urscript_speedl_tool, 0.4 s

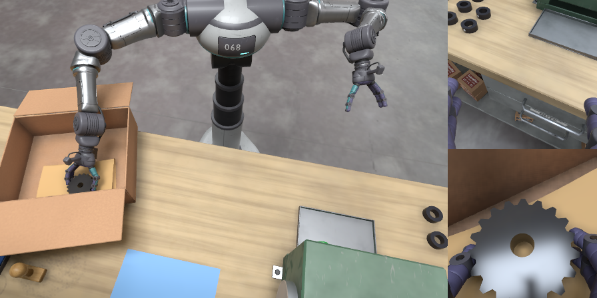R -375 720 308, -21 68 -70, -96 0 29, 62, tips 0 -36 97, 8 37 97, -8 37 97. L 390 572 477, 14 58 -80, -98 0 -17, 83, tips 0 51 96, 8 -49 96, -8 -49 97. Camera 743, 2 86 51, 100 -2 0

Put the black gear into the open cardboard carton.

speedl(in_tool([-0.007, 0.000, 0.009, 0.00, 0.00, 0.00]), a=5) # right
rq_move(108) # right
set_thumb([0.000, -0.070, 0.016]) # right
set_index([0.000, 0.070, 0.013]) # right
set_middle([0.000, 0.057, 0.007]) # right
speedl(in_tool([0.000, 0.000, 0.000, 0.00, 0.00, 0.00]), a=5) # left
rq_move(0) # left
set_thumb([0.000, 0.000, 0.000]) # left
set_index([0.000, 0.000, 0.000]) # left
set_middle([0.000, 0.000, 0.000]) # left
